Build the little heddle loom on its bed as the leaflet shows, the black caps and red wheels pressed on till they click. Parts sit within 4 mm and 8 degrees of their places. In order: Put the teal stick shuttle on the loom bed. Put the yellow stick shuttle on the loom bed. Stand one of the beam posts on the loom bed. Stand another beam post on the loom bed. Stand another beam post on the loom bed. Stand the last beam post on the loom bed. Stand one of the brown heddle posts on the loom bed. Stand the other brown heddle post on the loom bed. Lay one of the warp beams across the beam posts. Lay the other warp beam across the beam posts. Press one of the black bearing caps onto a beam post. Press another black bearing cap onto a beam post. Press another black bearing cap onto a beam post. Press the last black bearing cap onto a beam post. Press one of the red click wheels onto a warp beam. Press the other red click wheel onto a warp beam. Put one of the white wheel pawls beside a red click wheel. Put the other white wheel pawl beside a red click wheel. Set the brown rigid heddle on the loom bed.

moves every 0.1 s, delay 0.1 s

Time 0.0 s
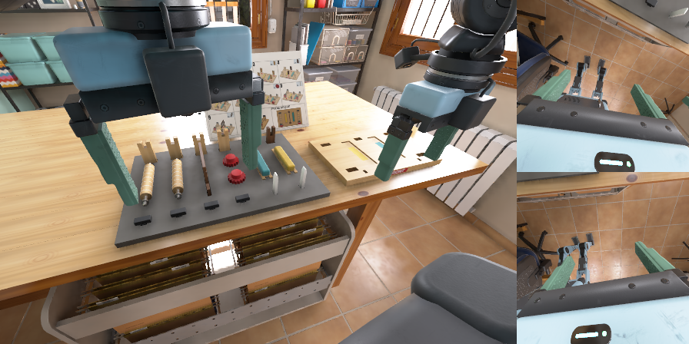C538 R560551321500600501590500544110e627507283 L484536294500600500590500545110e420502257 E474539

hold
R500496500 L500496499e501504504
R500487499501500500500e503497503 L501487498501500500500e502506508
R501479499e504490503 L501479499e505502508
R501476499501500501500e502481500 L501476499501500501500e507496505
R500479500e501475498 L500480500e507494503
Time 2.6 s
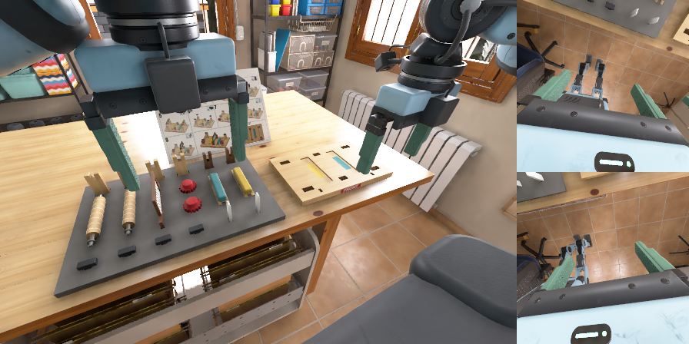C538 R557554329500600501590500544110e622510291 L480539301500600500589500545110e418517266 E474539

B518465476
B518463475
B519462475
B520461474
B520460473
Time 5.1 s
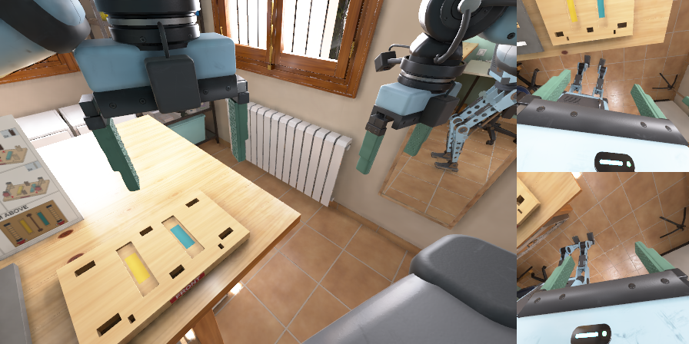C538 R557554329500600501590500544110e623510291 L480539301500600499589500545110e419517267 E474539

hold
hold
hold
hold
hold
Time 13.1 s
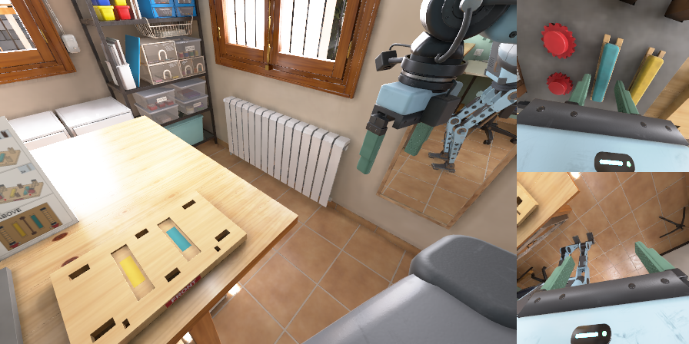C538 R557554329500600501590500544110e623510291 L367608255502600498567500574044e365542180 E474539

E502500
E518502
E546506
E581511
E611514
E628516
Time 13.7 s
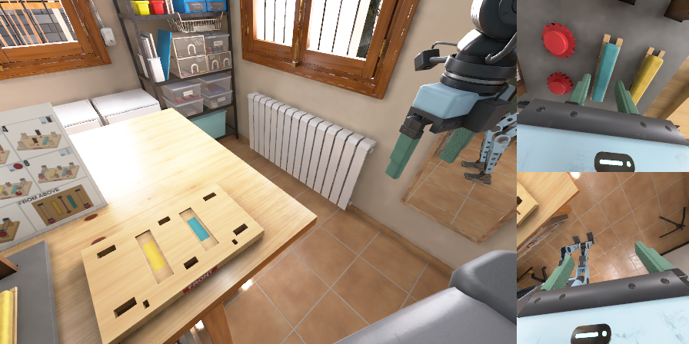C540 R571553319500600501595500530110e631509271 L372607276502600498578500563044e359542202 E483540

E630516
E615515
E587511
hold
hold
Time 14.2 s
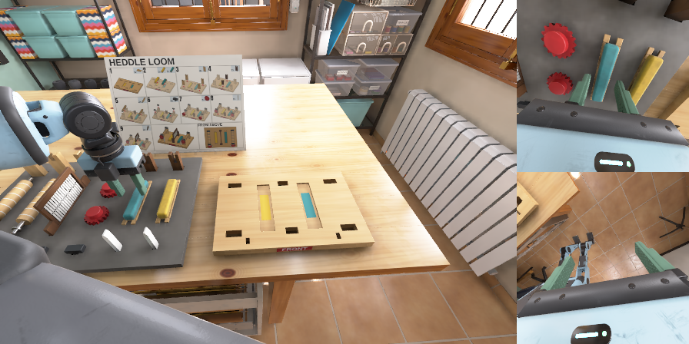C544 R610552260500600501595500467110e630508186 L424606344500600498600500504044e370540292 E519544

hold
hold
hold
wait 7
L501514500501501501500
L502525500502502501460
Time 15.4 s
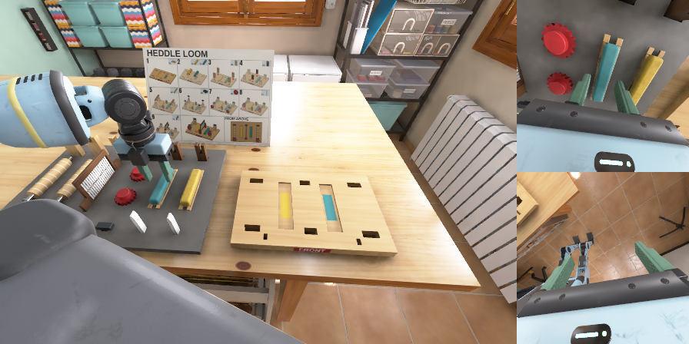C545 R612551252500600501592500460110e626507176 L434605349500600498600500496044e375540302 E524545

L501520500501502501460
L500507500501501500461
hold
L500498500500500500500
L501486500
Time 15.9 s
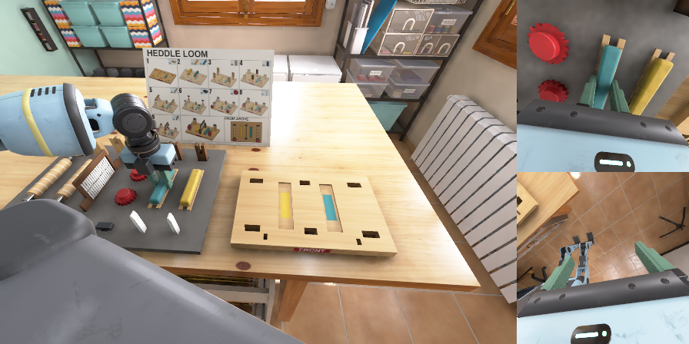C545 R612551252500600501592500460110e626507176 L434612349499600500600501494024e376541303 E524545

L506473499
L520471496e508488508
L536476494e519484519
L553486493e531484529
L562497491e541486534
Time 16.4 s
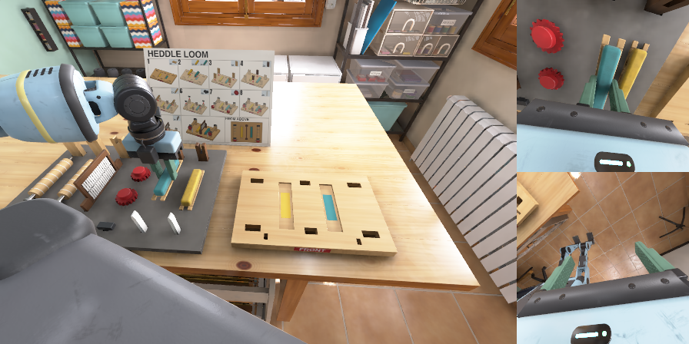C545 R612552252501600501592500460110e627507177 L443601349499600500600501494024e380537307 E524545

L567500491e547487534
L568500490e552489532
L567501489e554492528
L567500490e558494524
L568501490500500499500e562496520
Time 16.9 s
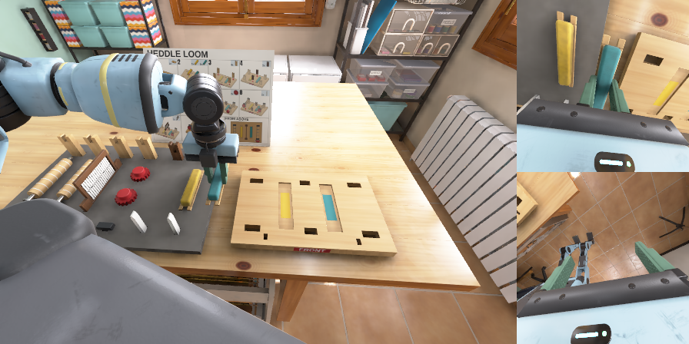C545 R612552252500600500592500460110e626507177 L477601343498600499600502494024e405531324 E524545

L568501490e563498515
L568501489e564500510
L567500490500500499500e563500504
L566500490e563502499
L566500490e563504494
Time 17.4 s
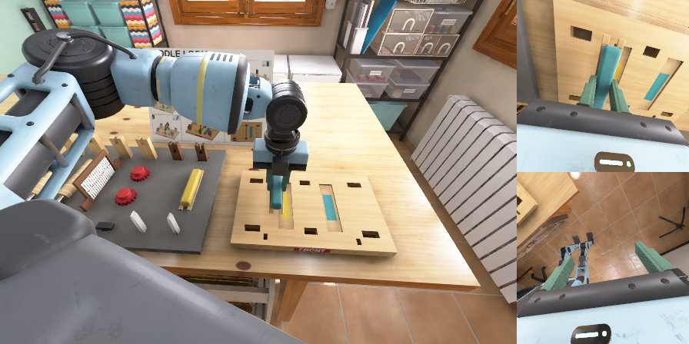C545 R612552252501600500592500460110e626507177 L514601338498600499600502494024e440530332 E524545

L561502491e558508491
L552502493e549507488
L534510496e533510491
L517516498e517510495
L505515500
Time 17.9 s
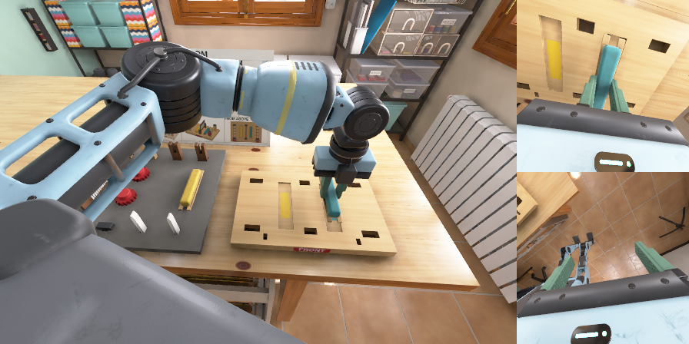C545 R612552252500600501592500460110e626507177 L543603334499600499600501494024e468533327 E524545

L501505502
hold
L499501501500499500500
L500500500
hold
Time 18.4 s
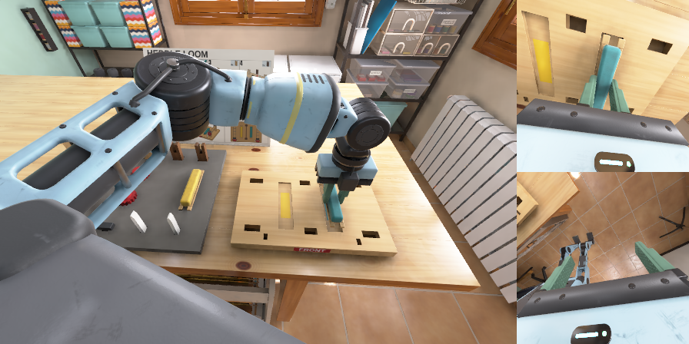C545 R612552252500600501592500460110e626507176 L545607334499600499600501495024e470535326 E524545

hold
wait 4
L499505500
L499509500
L499512500
L500510501
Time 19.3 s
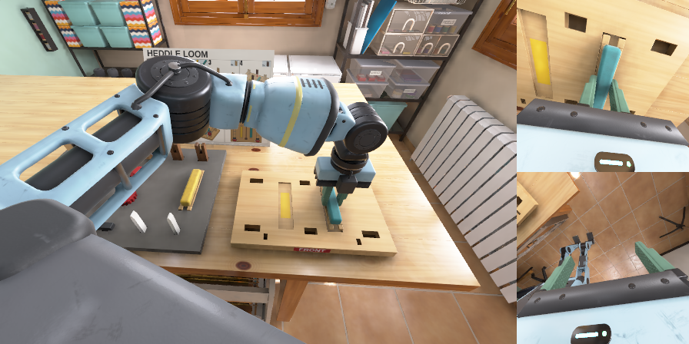C545 R612552252500600501592500460110e626507176 L544610334499600499600501495024e470537327 E524545

L500507500
hold
hold
hold
L500500500500501500520
hold
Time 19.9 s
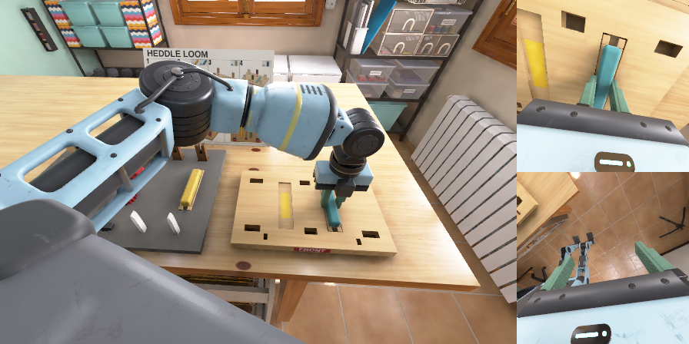C545 R612552252500600501592500460110e626507176 L544612334499600500600501495024e470538327 E524545

hold
hold
L500498500
L499488500
L496477501
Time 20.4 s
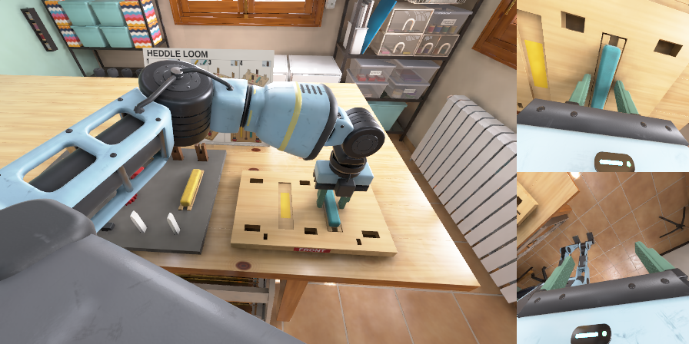C545 R612552252500600500592500460110e626507176 L544611334499600499600501494044e470538327 E524545

L484477503
L471483505e470485508
L454491508e455487510
L442496510e443490510
L436499511e438494507
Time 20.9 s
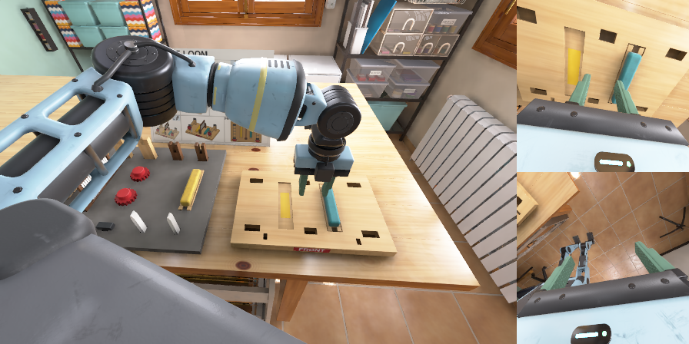C545 R612552252500600501592500460110e626508177 L529602337499600500600501494044e457532330 E524545

L434500511e437498503
L435498512e437498497
L435499511e438499492
L435499511e441501488
L434500511e440504483
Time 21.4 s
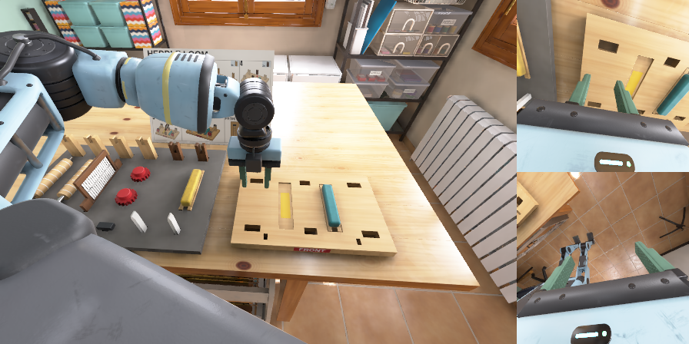C545 R612552252500600501592500460110e626507176 L494602342500600500600500494044e423530330 E524545

L434499511e443506479
L437498511500499501500e448506476
L441500510e456507476
L451501509
L467509506
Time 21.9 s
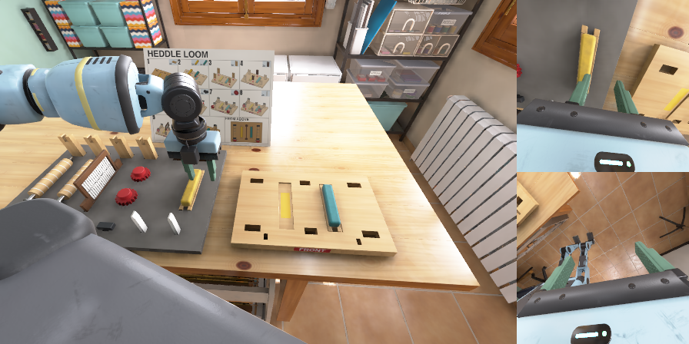C545 R612552252500600501592500460110e627507177 L461601348499600499600501495044e394533318 E524545

L483516503
L494513501
hold
hold
hold
hold
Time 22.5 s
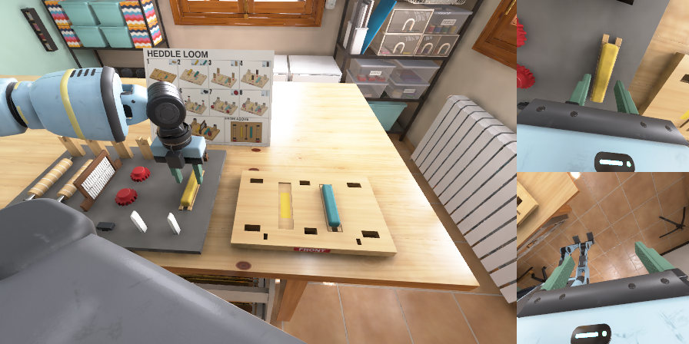C545 R612552252500600501592500460110e626507177 L454606349499600499600501495044e388536314 E524545

hold
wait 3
L500513501
L501524501500501501460
L500519500500501501460
L500506500500500500460
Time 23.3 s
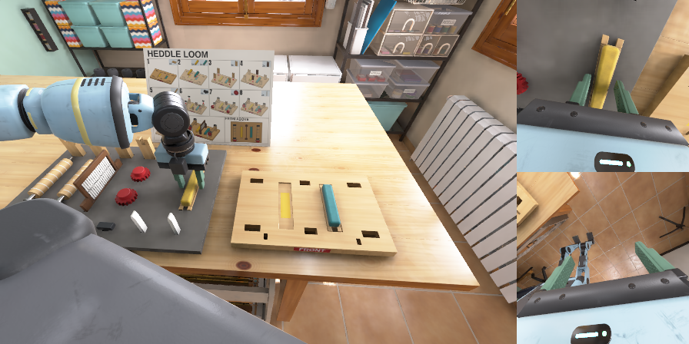C545 R612552252500600500592500460110e626507177 L454612349498600499600502494036e389538315 E524545

L500501500500500500471
L500499500
L501489499
L505478499
L518477496
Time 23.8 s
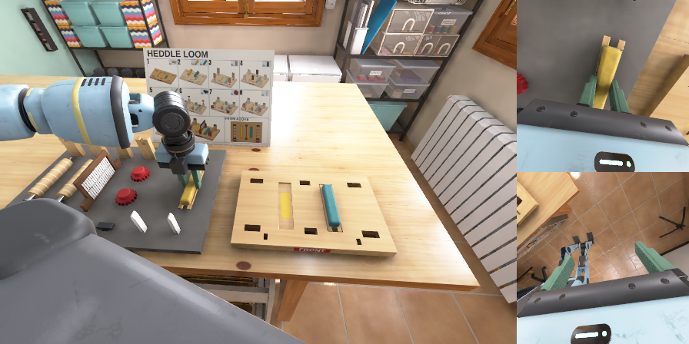C545 R612552252500600500592500460110e626507176 L455610349498600499600502494024e389538315 E524545

L532484493e522488514
L548492490e535487521
L559496488e545489524
L564498486500500499500e551492523
L565497486e555493520
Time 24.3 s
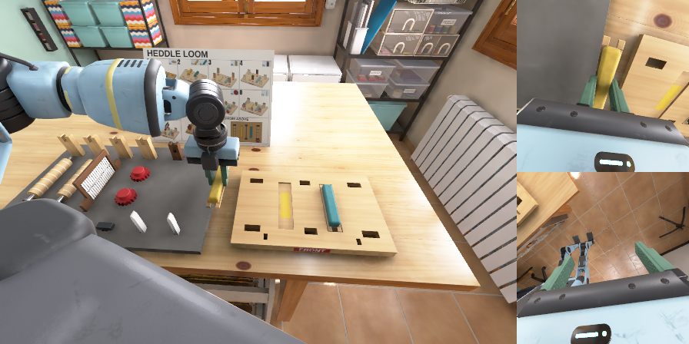C545 R612552252500600500592500460110e626507176 L477603344498600499600502494024e403532323 E524545

L565497485e558495516
L563498486e559498512
L558497487500500499500e553498507
L548501489e545500503
L532507493
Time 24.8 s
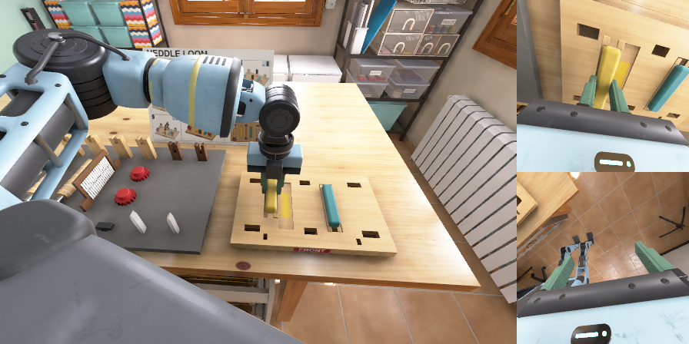C545 R612552252500600500592500460110e626507176 L510602337498600499600502494024e433530331 E524545

L516516496
L505515499
L501506501
hold
hold
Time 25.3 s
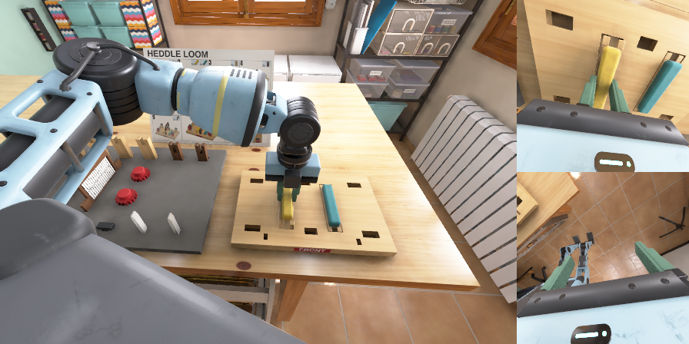C545 R612552252500600500592500460110e626507176 L517608336499600499600501494024e443532332 E524545

L499500500
hold
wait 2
L500504500500499499500
L500508500
L499511500
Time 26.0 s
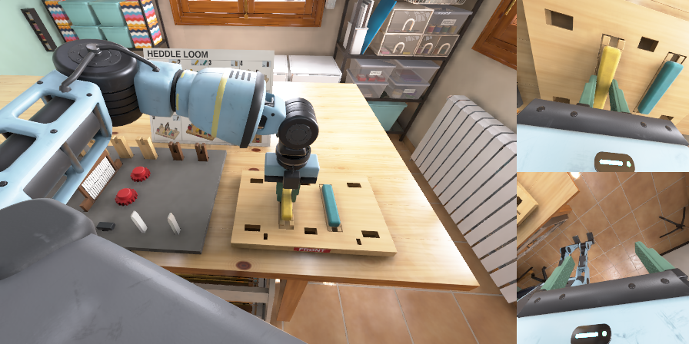C545 R612552252500600501592500460110e626507177 L516609336500600499600500495024e443533332 E524545

L499510500
L500507500
hold
hold
hold
L500501500500500500520
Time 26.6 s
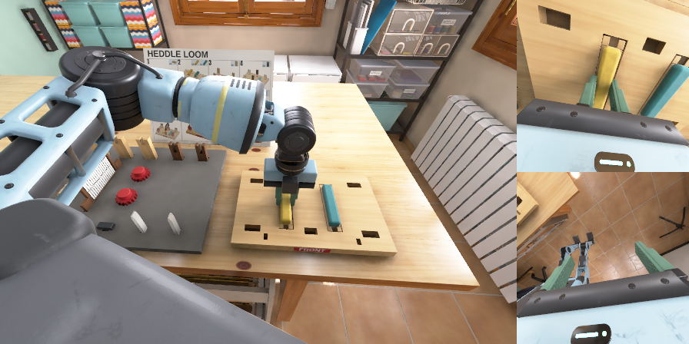C545 R612552252500600501592500460110e626507177 L516612336499600499600500495024e443535332 E524545

hold
L500500500
hold
L500493500
L499481500
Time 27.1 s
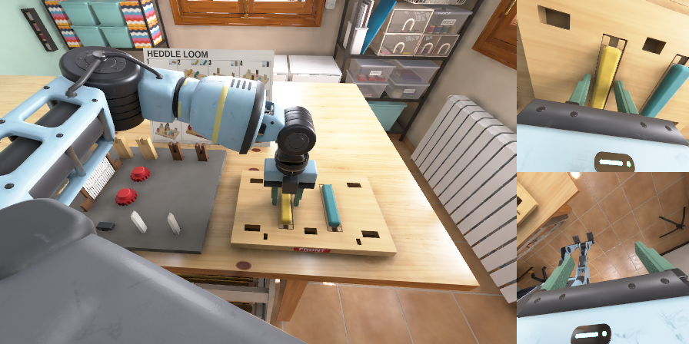C545 R612552252500600500592500460110e626507177 L516612336499600499600501495044e443535332 E524545

L493470504
L481467509502500500500e479480497
L467472515504500500503e466482496
L455484521505500500500e455489494
L448493525506500500500
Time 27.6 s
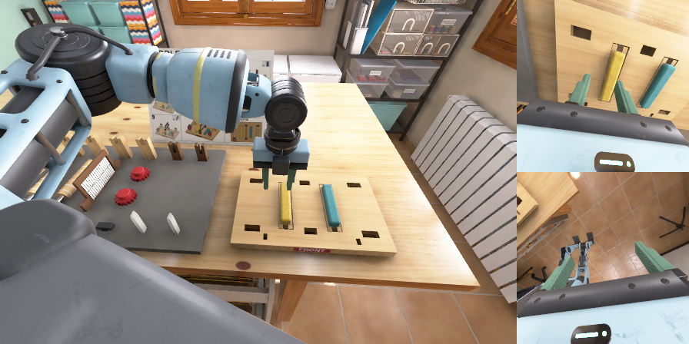C545 R612552252500600501592500460110e626507176 L508598339500600503600500495047e433527331 E524545

L445494527507500500500
L443495527507500500500
L443494527507500500500e451502482
L443494527507500501503e453502479
L443494527507500500500e455507477
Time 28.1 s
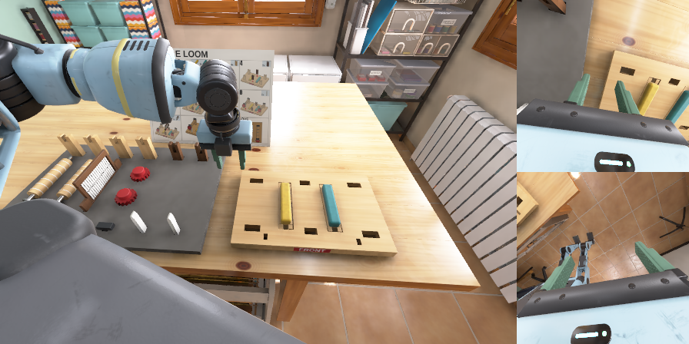C545 R612552252500600501592500460110e626507176 L479595353501599515600500495047e406528324 E524545

L443494527507500500500e457510475
L443495527507500500500e461511474
L443494527507500500500
L443495527507500501500
L444493527507500500503
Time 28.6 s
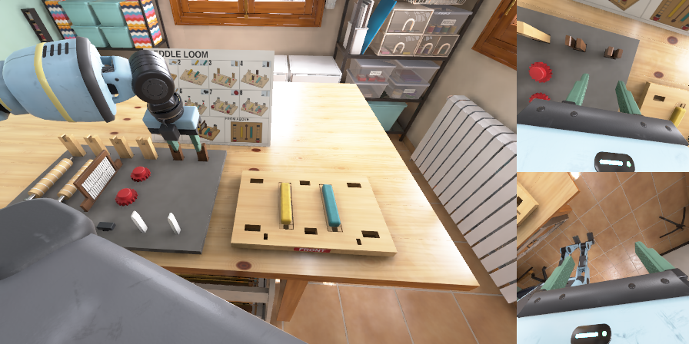C545 R612552252500600501592500460110e627507177 L448592367501596527600500494050e384533311 E524545

L443493527507499500500
L446494525507499500504
L452495522507500500500
L464501518505500500500
L478511511503500501500
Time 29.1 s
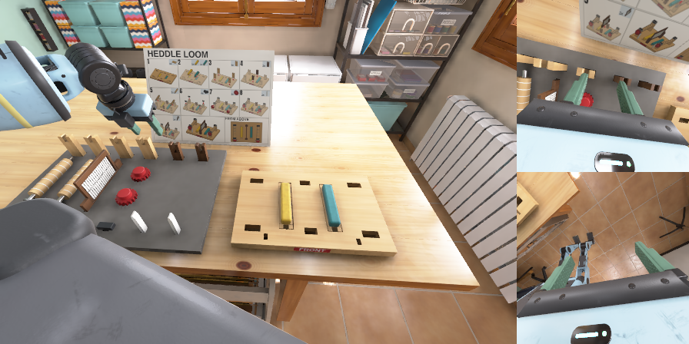C545 R612552252500600501592500460110e627507177 L420589381502592539600501495054e372540298 E524545

L491514505
L497509502
hold
hold
hold
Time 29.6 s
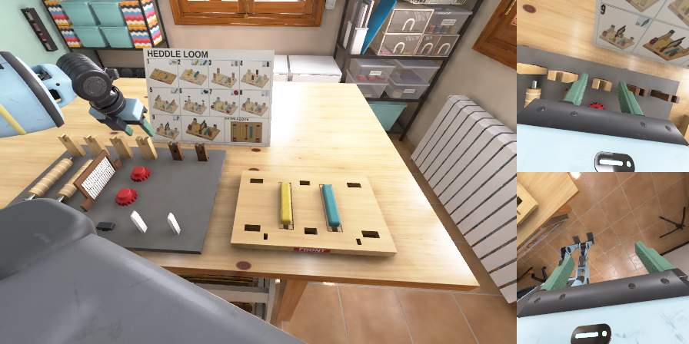C545 R612552252500600501592500460110e626507177 L413593384501591541600502495054e371541297 E524545

hold
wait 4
L500510500500500499500
L500519500
L500525501
L500524501500500499460
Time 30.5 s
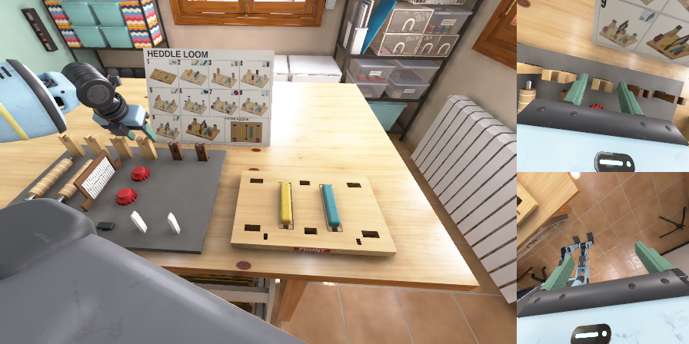C545 R612552252500600501592500460110e626507177 L413598384501591541600501495054e371542297 E524545

L500516500500500499460
L500506500500500500460
L500501500500500500461
L500498500
L500487500
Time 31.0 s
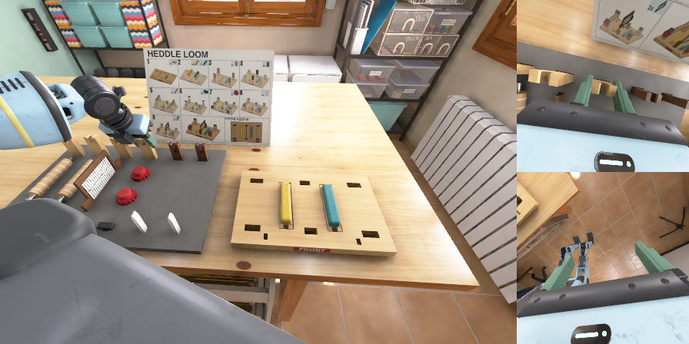C545 R612552252500600501592500460110e626507177 L413604384502591541600500495036e371543298 E524545

L501471500
L506457498
L515450496e503487505
Re501503501 L533462493e509484511
L550479490
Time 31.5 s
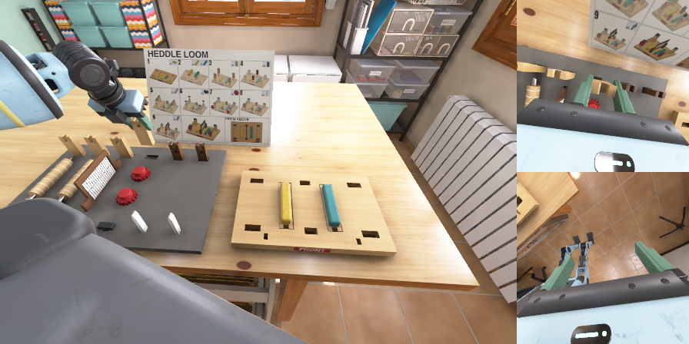C545 R613552252501600501592500460110e627508177 L418585383503591542600500495035e372540298 E524545

L559496488
L563500488
L564505487e531484528
L564504486e535484528
L565504486e540484528
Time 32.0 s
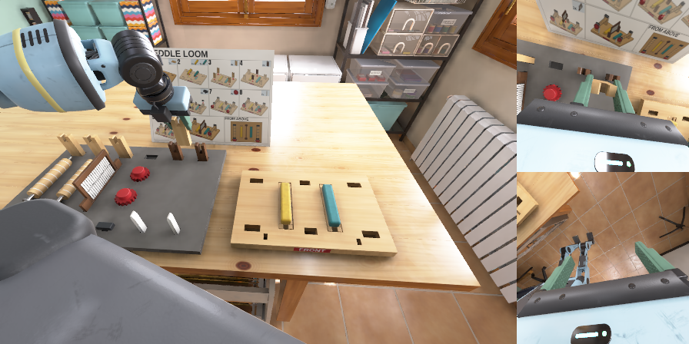C545 R612552252501600501592500460110e627508177 L450583377502591541600500495035e383532310 E524545

L564505486
L564504487
L564504487
L565504486e555491520
L564504486e558492516
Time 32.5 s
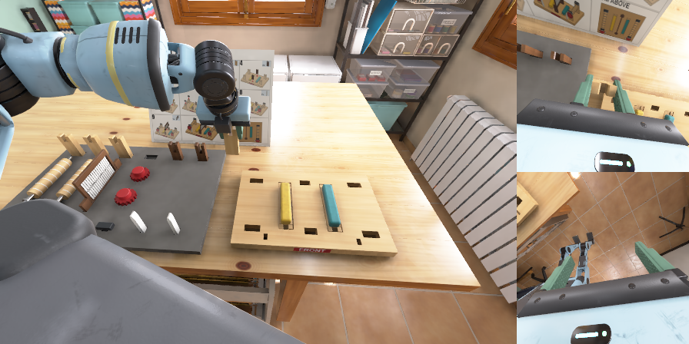C545 R612551252501600500592500460110e627508176 L485585369502591541600500495035e408525324 E524545

L564504486e559494512
L563505487e559498508
L564504487e561501504
L564504486e561505500
L564504486e562506495
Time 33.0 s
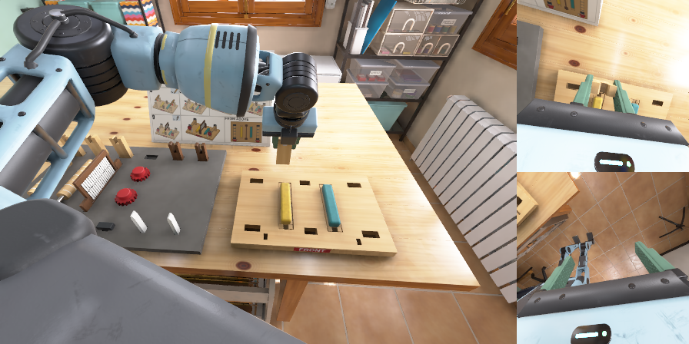C545 R612552252501600500592500460110e627508177 L519588363502591541600501495035e440523330 E524545

L564504486e563508490
L564503487e562508484
L562504487e562511479
L557503488e556512476
L548505490e548513475
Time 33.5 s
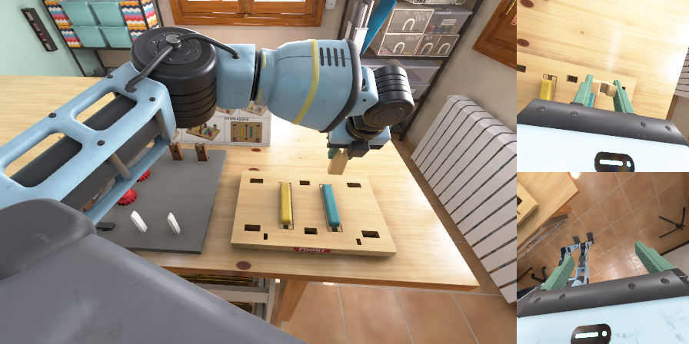C545 R612552252501600500592500460110e627508177 L553590356501591541600501495035e474528324 E524545

L531512494
L515516498501501500500
L505514501
L501506502
hold
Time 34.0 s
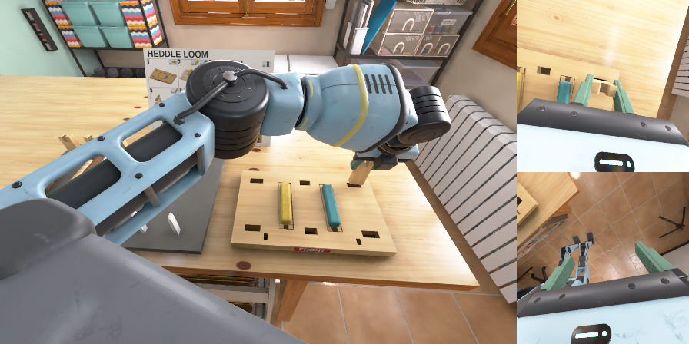C545 R612552252500600500592500460110e627508177 L566596353502591542600501494035e490535315 E524545

hold
hold
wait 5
L500503501
L500508501
L500516500
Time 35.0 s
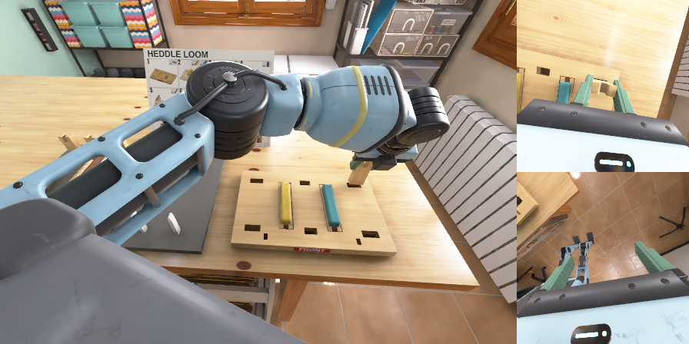C545 R612552252500600501592500460110e627508177 L565597354502591542600501494035e490535316 E524545

L501520500
L500514500500499500500
hold
L500501500
hold
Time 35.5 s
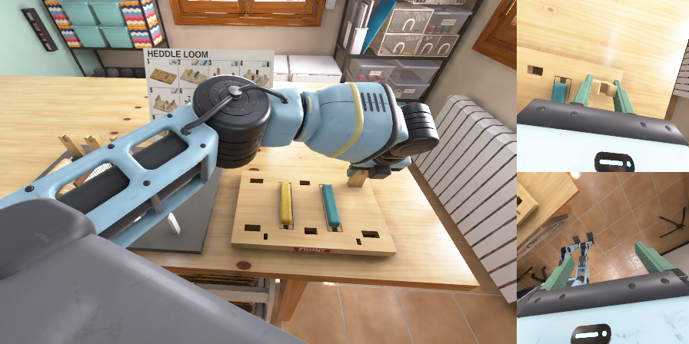C545 R612552252500600501592500460110e627508177 L566603354502591542600501495036e490539316 E524545

L500501500500500500519
hold
hold
hold
hold
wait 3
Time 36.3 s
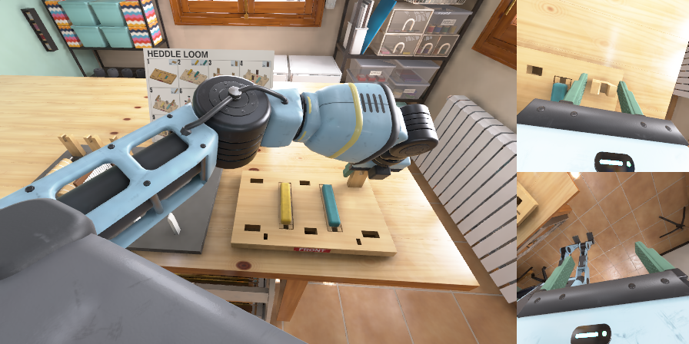C545 R612552252500600500592500460110e627508177 L565604354502591542600501495055e490540315 E524545

L500497500
L500485500
L499471500
L492455501499500500500e489471504
L481447503
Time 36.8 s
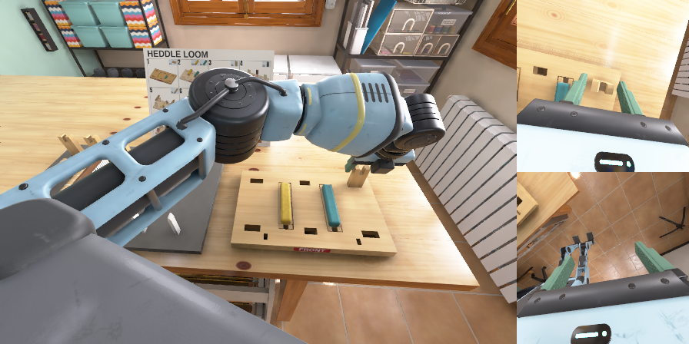C545 R612552252500600501592500460110e627508177 L565597354502591542600500495055e490536316 E524545

L462456508497500500500
L446475510496500500500
L437492512495500501500e438487524
L434500513495500501500e436492520
L433504513495500501500e436498516
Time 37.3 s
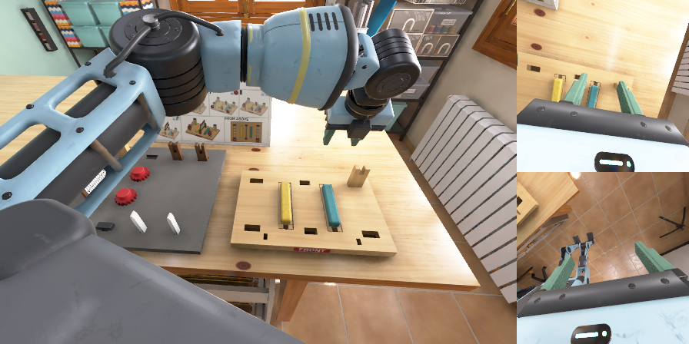C545 R612552252500600501592500460110e627508176 L544579357502593537600500495055e467523325 E524545

L434507512494500501500e437502511
L433506512494500501500e437504506
L432505512495499501500e438505501
L433505512495499501500e441507497
L434505512495500501500e444508493
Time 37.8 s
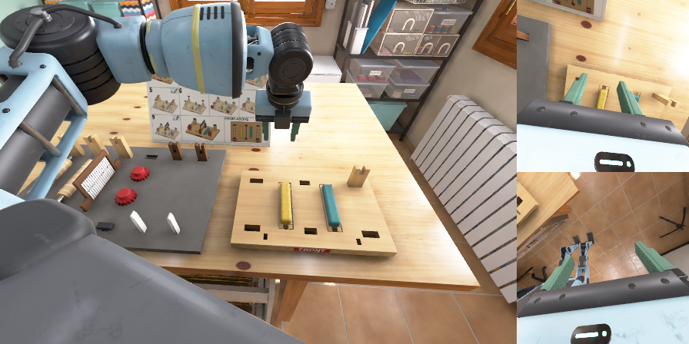C545 R612552252500600501592500460110e627508176 L509581363501596529600500495055e433523330 E524545

L435505512495500500500e447507489
L435503512495500500500
L434505512494500501500
L434505512494500501500
L435504512495500501500e462509481
